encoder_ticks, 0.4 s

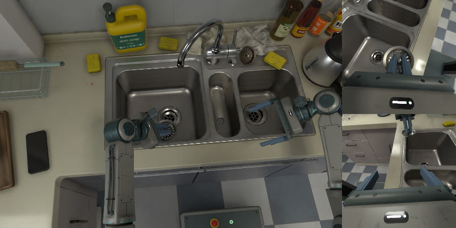R joints 8 -4 92 58 -101 95, 482 -34 963, -11 86 -50, 99 12 0, 110. L joints 2 24 95 63 -81 110, 510 269 918, 22 -64 -74, -95 -32 0, 11. Torso joints 928. Camera 216 277 1798, 37 -3 -93, -8 -100 0
2135,2007,3099,2704,897,3131,110,2070,2316,3126,2766,1126,3296,11,928

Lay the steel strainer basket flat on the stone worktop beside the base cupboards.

2135,2007,3099,2704,897,3131,110,2075,2436,3027,2861,1267,3348,0,928
